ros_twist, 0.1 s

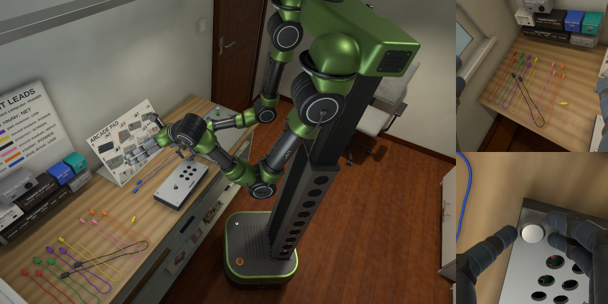R 485 -225 65, 0 0 -100, -99 16 0, 28, tips 0 -23 145, 12 22 147, -12 23 146. L 597 166 522, 85 5 -53, -16 -93 -34, 126, tips 0 75 145, 12 -75 147, -12 -74 146. Base. Camera 372 811 1184, -8 -69 -72, -100 4 7

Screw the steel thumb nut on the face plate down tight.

right_twist: {linear: {x: 0.000, y: 0.000, z: 0.000}, angular: {x: 0.00, y: 0.00, z: 0.00}}
right_gripper: {position: 0.028}
right_thumb: {thumb_x: 0.000, thumb_y: 0.000, thumb_z: 0.000}
right_index: {index_x: 0.000, index_y: 0.000, index_z: 0.000}
right_middle: {middle_x: 0.000, middle_y: 0.000, middle_z: 0.000}
left_twist: {linear: {x: 0.000, y: 0.000, z: 0.000}, angular: {x: 0.00, y: 0.00, z: 0.00}}
left_gripper: {position: 0.126}
left_thumb: {thumb_x: 0.000, thumb_y: 0.000, thumb_z: 0.000}
left_index: {index_x: 0.000, index_y: 0.000, index_z: 0.000}
left_middle: {middle_x: 0.000, middle_y: 0.000, middle_z: 0.000}
cmd_vel: {linear: {x: 0.000, y: 0.000}, angular: {z: 0.00}}
